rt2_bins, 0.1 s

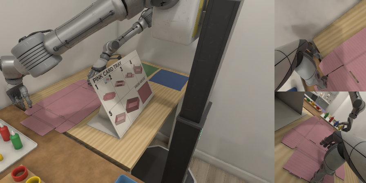R 502 12 32, -1 18 -98, -3 98 18, 104, tips 9 -10 133, 25 112 135, 7 113 135, -11 113 131. L 614 420 39, -42 -1 -91, -91 -2 42, 41, tips 13 -12 130, 16 -91 132, 7 -47 80, -11 -43 71. Base. Camera -196 785 630, 40 -74 -54, -86 -51 7

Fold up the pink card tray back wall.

0 128 128 127 128 128 128 0 128 128 128 128 128 128 128 128 128 128 128 128 128 128 126 128 128 128 152 128 128 128 128 128 128 128 128 128 128 128 128 128 128 128
